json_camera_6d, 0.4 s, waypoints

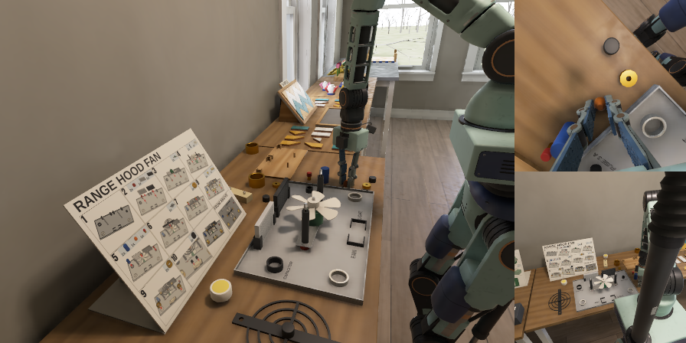R 305 28 1084, 5 90 43, 61 32 -73, 21. Base. Camera 535, -5 -90 -44
{"arm": {"position": [0.305, 0.028, 1.084], "rotation": [0.794, -0.302, 0.528, 0.606, 0.316, -0.730], "gripper": 0.021}, "base": [0.000, 0.000, 0.000]}

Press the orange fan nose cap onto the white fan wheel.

{"arm": {"position": [0.303, 0.006, 1.056], "rotation": [0.794, -0.302, 0.528, 0.606, 0.316, -0.730], "gripper": 0.010}, "base": [0.000, 0.000, 0.000]}
